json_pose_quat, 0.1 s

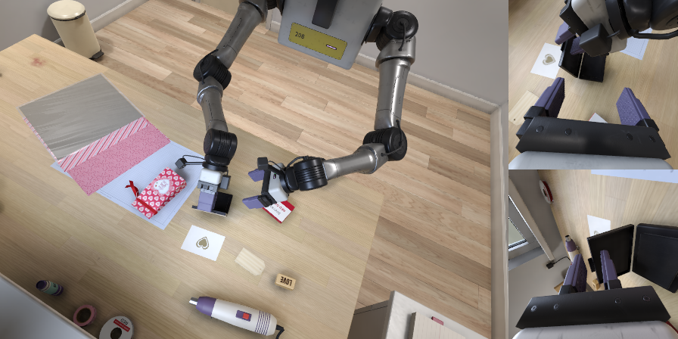R 772 -37 82, 75 19 -64, -62 -16 -77, 26. L 678 55 109, 30 -72 -62, -95 -30 -11, 85. Base. Camera 1042 168 778, -53 -17 -83, -45 89 10
{"right": {"position": [0.772, -0.037, 0.082], "rotation": [0.336, -0.717, 0.552, -0.261], "gripper": 0.026}, "left": {"position": [0.678, 0.055, 0.109], "rotation": [0.213, 0.712, -0.552, 0.378], "gripper": 0.085}, "base": [0.000, 0.000, 0.000]}

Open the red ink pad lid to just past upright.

{"right": {"position": [0.752, -0.036, 0.095], "rotation": [0.344, -0.765, 0.461, -0.291], "gripper": 0.038}, "left": {"position": [0.665, 0.067, 0.103], "rotation": [0.245, 0.766, -0.444, 0.394], "gripper": 0.072}}
